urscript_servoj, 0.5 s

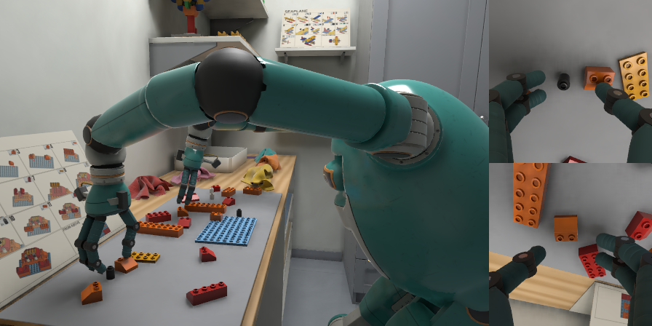R joints 106 52 -68 98 75 -86 -42, 581 -92 74, 25 2 -97, -35 94 -7, 53, tips 0 -36 145, 12 35 147, -12 35 147. L joints 119 69 -100 81 -75 73 -76, 597 291 49, 0 0 -100, -34 -94 0, 53, tips 0 36 146, 12 -35 146, -12 -34 147. Torso joints 365. Base. Camera 259 883 338, 14 -98 -16, -99 -14 1
servoj([1.8426, 0.9084, -1.1866, 1.7051, 1.3088, -1.4947, -0.7278]) # right
rq_move(147) # right
set_thumb([0.000, -0.036, 0.145]) # right
set_index([0.012, 0.035, 0.147]) # right
set_middle([-0.012, 0.035, 0.147]) # right
servoj([2.0778, 1.2056, -1.7423, 1.4130, -1.3027, 1.2774, -1.3233]) # left
rq_move(148) # left
set_thumb([0.000, 0.036, 0.146]) # left
set_index([0.012, -0.035, 0.146]) # left
set_middle([-0.012, -0.034, 0.147]) # left
set_torso([0.365])
set_base([0.000, 0.000, 0.0000])

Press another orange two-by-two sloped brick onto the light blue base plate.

servoj([1.8375, 0.9038, -1.1897, 1.6976, 1.3066, -1.4899, -0.7314]) # right
set_thumb([0.000, -0.035, 0.146]) # right
set_index([0.012, 0.035, 0.146]) # right
set_middle([-0.012, 0.035, 0.146]) # right
servoj([2.0659, 1.1733, -1.7597, 1.3528, -1.2908, 1.2612, -1.3563]) # left
rq_move(146) # left
set_thumb([0.000, 0.036, 0.145]) # left
set_middle([-0.012, -0.035, 0.147]) # left
set_torso([0.367])
set_base([0.000, 0.000, -0.0001])
